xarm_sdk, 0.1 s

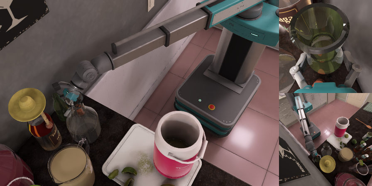R 1078 -329 65, 77 -15 -62, -18 -98 1, 66. Camera 1318 287 980, -45 -37 -82, -62 79 -1
arm.set_servo_cartesian([1078.0, -329.0, 65.4, 178.8, -52.0, -9.7])
arm.set_gripper_position(801)

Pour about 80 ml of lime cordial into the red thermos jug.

arm.set_servo_cartesian([1055.8, -324.9, 65.1, 178.9, -52.1, -9.7])
